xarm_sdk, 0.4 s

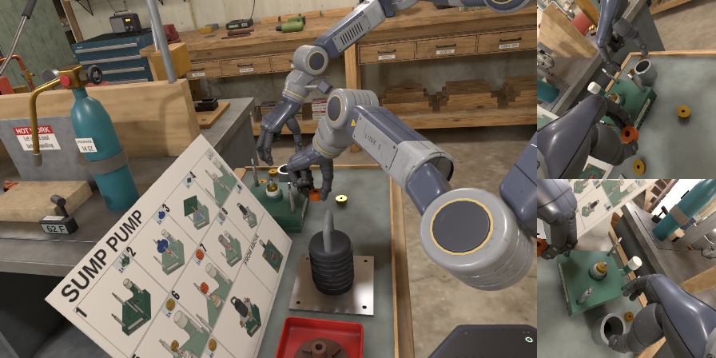R 572 -232 118, 0 -1 -100, 84 55 -1, 68, tips 15 5 125, 23 88 126, 6 88 126, -9 40 66, -21 39 60. L 490 -65 104, -1 0 -100, -79 61 1, 21, tips 15 -29 124, 24 -64 125, 7 -65 125, -10 -41 57, -21 -40 52. Base. Camera 441 638 546, 18 -85 -49, -98 -12 -15
right.set_servo_cartesian([572.4, -232.0, 117.8, -179.7, 0.2, 123.1])
right.set_gripper_position(604)
right.move_thumb(15.3, 4.8, 124.7)
right.move_index(23.3, 88.0, 125.7)
right.move_middle(6.4, 88.0, 125.5)
right.move_ring(-9.5, 40.0, 65.7)
right.move_little(-21.4, 39.1, 59.6)
left.set_servo_cartesian([489.7, -64.7, 104.1, 179.6, 0.0, -127.7])
left.set_gripper_position(184)
left.move_thumb(15.5, -28.7, 124.4)
left.move_index(24.1, -64.2, 125.4)
left.move_middle(6.6, -64.8, 124.8)
left.move_ring(-9.7, -40.5, 57.2)
left.move_little(-21.3, -40.2, 51.8)
base.move(0.0, 0.0, 0.0)

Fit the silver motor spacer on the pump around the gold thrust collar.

right.set_servo_cartesian([568.5, -251.6, 89.8, -179.6, 0.2, 123.6])
right.set_gripper_position(600)
right.move_thumb(15.4, 4.4, 124.7)
right.move_index(23.3, 88.2, 125.7)
right.move_ring(-9.5, 39.9, 65.5)
right.move_little(-21.2, 39.1, 59.8)
left.set_servo_cartesian([562.6, -113.1, 128.1, 180.1, -0.1, -134.6])
left.set_gripper_position(56)
left.move_thumb(17.0, -43.8, 120.3)
left.move_index(22.7, -56.1, 123.2)
left.move_middle(6.4, -58.1, 122.2)
left.move_ring(-10.6, -41.7, 56.0)
left.move_little(-21.0, -40.6, 51.2)
base.move(0.0, 0.1, 0.0)
